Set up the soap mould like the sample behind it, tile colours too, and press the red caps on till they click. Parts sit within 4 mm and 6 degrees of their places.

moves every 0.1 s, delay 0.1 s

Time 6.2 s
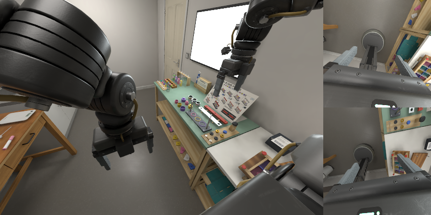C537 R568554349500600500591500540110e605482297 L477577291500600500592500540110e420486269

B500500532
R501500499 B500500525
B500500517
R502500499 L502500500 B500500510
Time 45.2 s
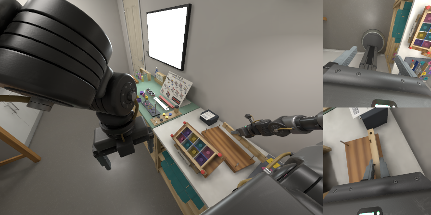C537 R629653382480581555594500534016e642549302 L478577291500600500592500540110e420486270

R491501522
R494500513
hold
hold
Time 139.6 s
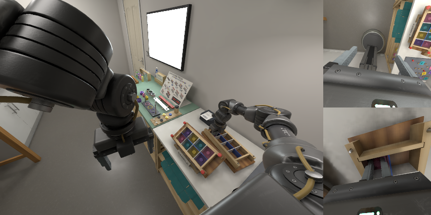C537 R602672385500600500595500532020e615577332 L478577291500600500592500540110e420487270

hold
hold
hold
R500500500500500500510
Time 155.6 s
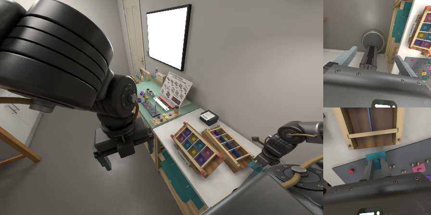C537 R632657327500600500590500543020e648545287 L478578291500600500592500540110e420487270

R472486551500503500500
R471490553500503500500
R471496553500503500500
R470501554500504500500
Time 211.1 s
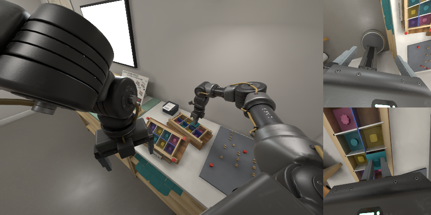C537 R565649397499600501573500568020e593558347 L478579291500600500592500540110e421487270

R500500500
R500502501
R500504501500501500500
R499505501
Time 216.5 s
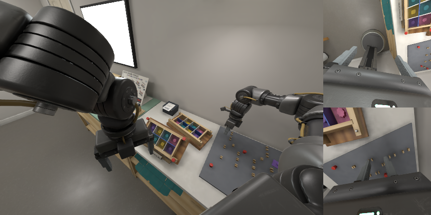C537 R613644372499600500574500567038e632555318 L478579291500600500592500540110e421487271

hold
hold
R500500500 B500500501
B500500508
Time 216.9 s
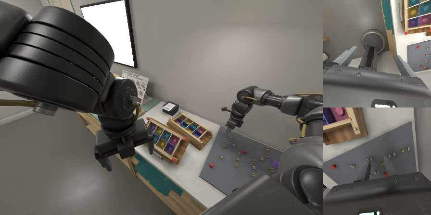C537 R613644371499600500574500567038e632555318 L478579291500600500592500540110e421487270

B500500521
R498500501 B500500538
R497499501 L497500500 B500500551
R496499501 B500500562
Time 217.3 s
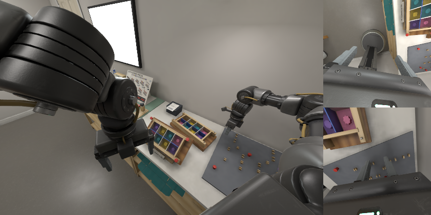C537 R612644372499600500574501567038e629555321 L478579291500600500592500540110e419487269

B500500570
L499500499 B500500575
B500500574
R500499500 B500500571
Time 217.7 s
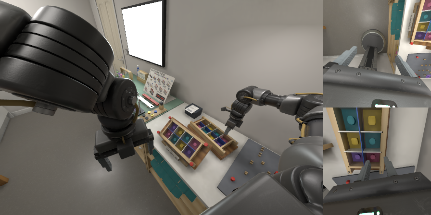C537 R612644372499600500574500567038e629555322 L478579291500600500592500540110e419487268

B500500564
B500500555
R501500499 B500500542
B500500526
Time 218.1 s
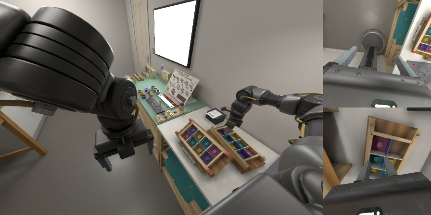C537 R613644372500600500574500567038e632555318 L478579291500600500592500540110e421487270

R502500498 B501500511
R503500498 L503499500 B508500502
B521500498
R500501502 B535500498
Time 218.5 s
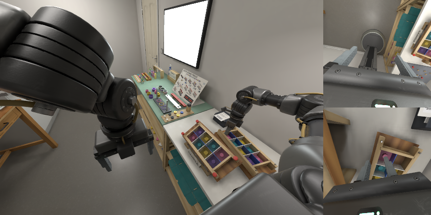C537 R612643372499600501574500567038e631555320 L478579292500600501592500540110e420487272

L496502506 B548500499
B557500499
B562500499
B561500499
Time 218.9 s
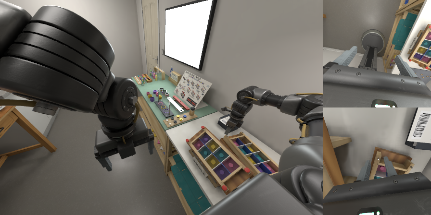C537 R613644372499600500574500567038e631555321 L478579291500600500591500540110e420487273

B555500499
L502499496 B548500498
B536500499
B522500499
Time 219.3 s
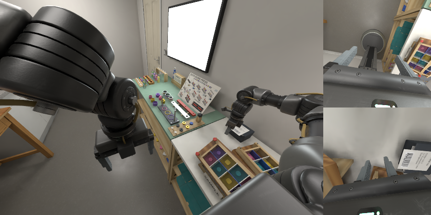C537 R613644371500600500574500567038e632555318 L478579291500600500591500540110e420487271

B508500498
B500500491
B499500479
R502499497 B499500464
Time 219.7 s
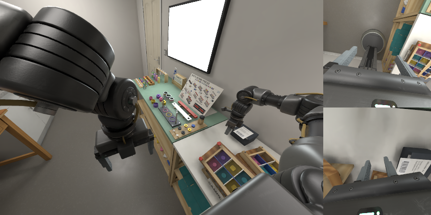C537 R613643372500600500574500567038e632555319 L478579292500600500592500540110e421487271

B500500452
R501502502 B500500443
R502501500 L501500501 B501500435
B500500428
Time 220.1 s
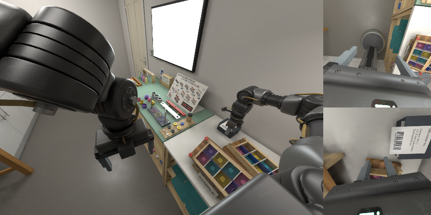C537 R613644371500600500574500567038e633555317 L478579291500600500591500540110e421487270

B500500423
B500500420
L500500500 B500500421
B500500425
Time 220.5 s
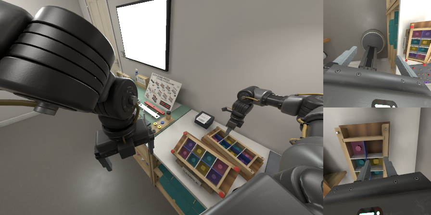C537 R613644371499600500574500567038e635555314 L478579291500600500592500540110e422487273

B500500429
B500500436
B500500445
B500500455
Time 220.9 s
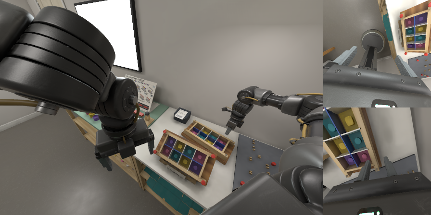C537 R613644371499600500574500567038e632555317 L478579292500600500592500540110e421487271

R498499500 B500500468
L498500500 B500500481
R497499501
hold
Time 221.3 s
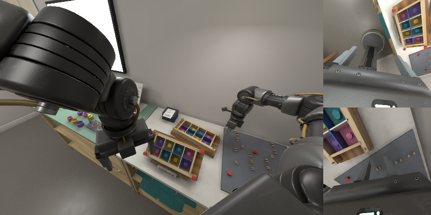C537 R613644371499600500574500567038e632555317 L478579291500600500592500540110e421487271

L498500499
hold
R500500500
hold
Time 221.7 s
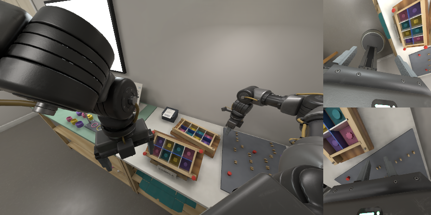C537 R613644371499600500574500567038e632555318 L478579291500600500592500540110e421487270

L500500500
hold
hold
hold
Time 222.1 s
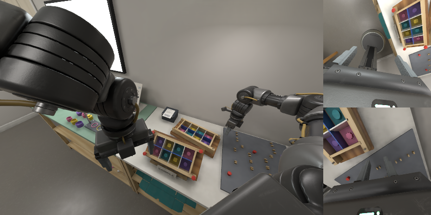C537 R613644371500600500574500567038e632555318 L478579291500600500592500540110e421487271

hold
R509501496500495500500
R519502491500489500500
R534505485500481500500
R545506480500474500500
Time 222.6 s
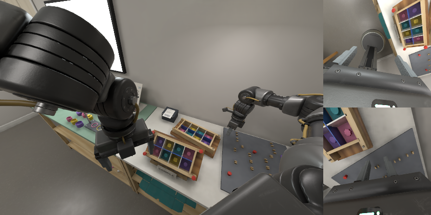C537 R619645369499600500565500576038e635556314 L478579291500600500592500540110e421487270

R553508476500470500500
R556508475500467500500
R556508475500467500500
R557507475500467500500
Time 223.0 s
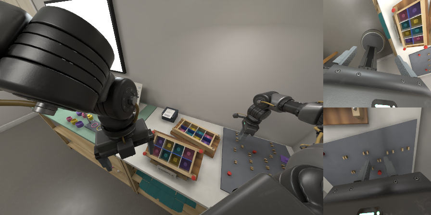C537 R640648360499600500529501596038e641557303 L478579291500600500592500540110e421487271

R557507475500467499500
R556508476501467499500
R556508475501467500500
R556508475500467500500
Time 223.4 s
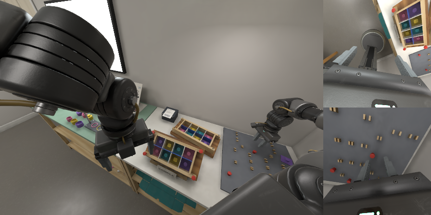C537 R662651350499600500486500599038e645558297 L478579291500600500592500540110e421487271

R557508475500466500500
R556509476500466499500
R556511476501467499500
R553513477501468499500
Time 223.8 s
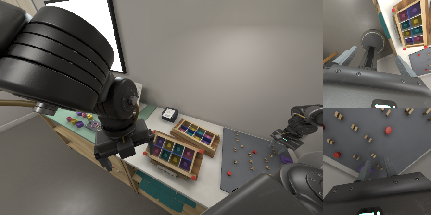C537 R680654342499600500450500586038e643559299 L478579291500600500592500540110e421487271

R544515481501472499500
R531517487500478499500
R516516492500487500500
R505513496
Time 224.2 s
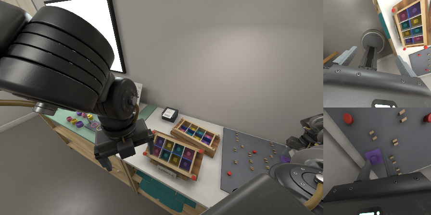C537 R696660335500600500423500564038e641564303 L478579291500600500592500540110e421487270

R500508499
hold
hold
hold
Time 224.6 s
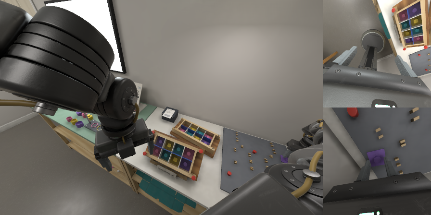C537 R697662335500600500422500563038e641565303 L478579291500600500592500540110e421487271

R500505501
R500510500
R500514500500499500500
R500513500
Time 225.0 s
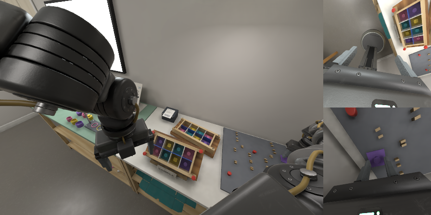C537 R697665335500600500422500563038e641567304 L478579291500600500592500540110e421487271

R499509500
hold
R499501500500500500500
R499501500500500500462
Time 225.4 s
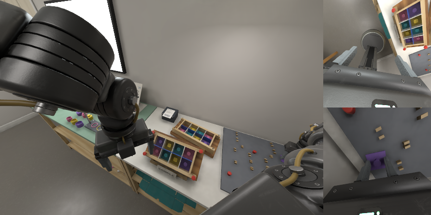C537 R697668335500600500422500562038e640569304 L478579291500600500592500540110e421487271

hold
hold
R500501500
hold
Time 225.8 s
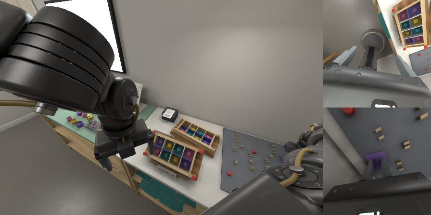C537 R697668335500600500422500562021e640569304 L478579291500600500592500540110e421487271

hold
hold
hold
R500495501
R499489502500501500500
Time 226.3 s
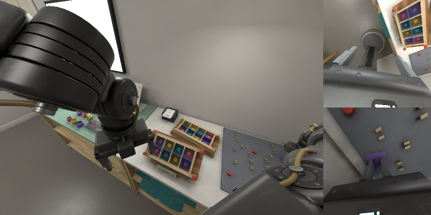C537 R697667335500600500422500562020e640569304 L478579291500600500592500540110e421487271

R492481505500504499500
R482478507500507500500
R470476510499510500500
R460478515499513501500
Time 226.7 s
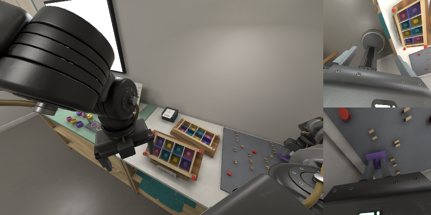C537 R690659338501600501429500570020e642562302 L478579291500600500592500540110e421487271

R450479520499515501500
R447482523499516501500
R446483524499516500500
R445484525500517500500
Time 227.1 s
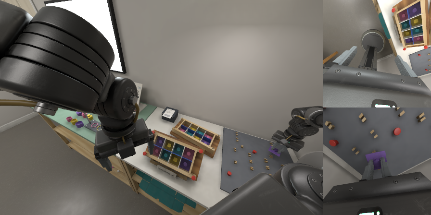C537 R669652347501600500445501583020e644558297 L478579291500600500592500540110e421487271

R445485524500517500500
R445486524500516501500
R445487525500516501500
R446488525500516500500
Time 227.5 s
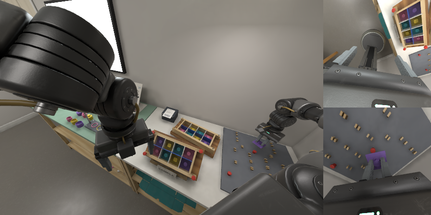C537 R652648355500600500461500592020e644558299 L478579291500600500592500540110e421487271

R445489525500517500500
R445490524500517500500
R444491524500517501500
R444492525500516501500
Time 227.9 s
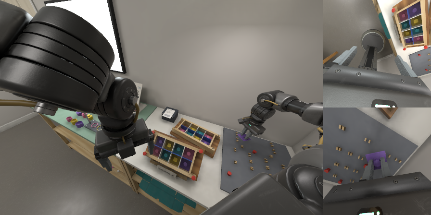C537 R628643366500600500485500599020e639557308 L478579291500600500592500540110e421487271

R444494525500516501500
R444495525500516500500
R445496524500517500500
R444497525500517500500e468494536 Le499500500
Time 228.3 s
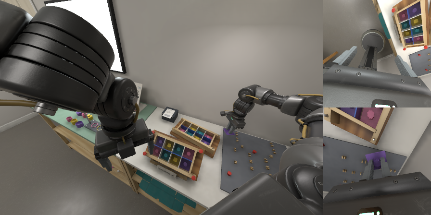C537 R607642375500600500507500600020e630556320 L478579291500600500592500540110e421487270

R444499525500516500500e465489536
R444499525500516500500e462486536
R445500524500516500500e458488534
R445501525500517501500
